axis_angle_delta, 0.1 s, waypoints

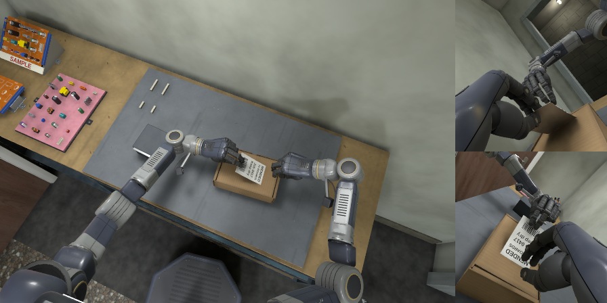R 543 -244 1006, 3 37 -93, 7 92 38, 7, tips 15 36 125, 24 58 125, 6 58 125, -10 40 66, -21 39 60. L 554 -105 1007, -3 -87 -49, 4 49 -87, 0, tips 15 -40 123, 24 -51 125, 7 -51 125, -10 -43 56, -22 -42 51. Base. Camera 209 -139 1949, 37 8 -93, 22 -97 0

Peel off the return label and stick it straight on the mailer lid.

right position: 0.3 4.3 -0.3; rotation: -0.98 0.03 0.19 0.1; gripper: 0.7; thumb: 0.0 0.0 0.0; index: 0.0 0.0 0.0; middle: 0.0 0.0 0.0; ring: 0.0 0.0 0.0; little: 0.0 0.0 0.1
left position: 0.1 1.1 -1.7; rotation: 1.00 0.00 0.00 3.4; gripper: 0.1; thumb: 0.0 -0.9 -0.3; index: -0.1 0.4 -0.2; middle: -0.1 0.6 -0.3; ring: 0.0 0.1 0.0; little: 0.1 0.0 0.0
base: 0.0 0.0 0.0
